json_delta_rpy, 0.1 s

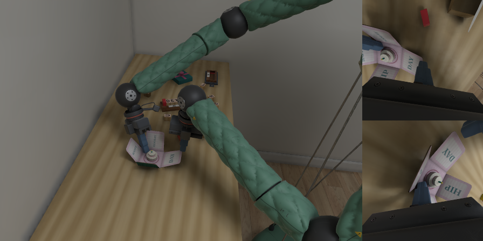R 770 -75 15, -35 37 -86, -60 62 50, 0. L 632 -64 56, 7 0 -100, -100 2 -7, 0. Base. Camera 607 608 717, 5 -78 -63, -99 -10 5

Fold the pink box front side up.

{"right": {"position": {"x": -0.4, "y": 0.4, "z": 0.4}}, "left": {"position": {"x": -7.1, "y": 2.1, "z": -10.8}, "rotation": {"roll": 0.0, "pitch": -3.8, "yaw": 0.1}}}
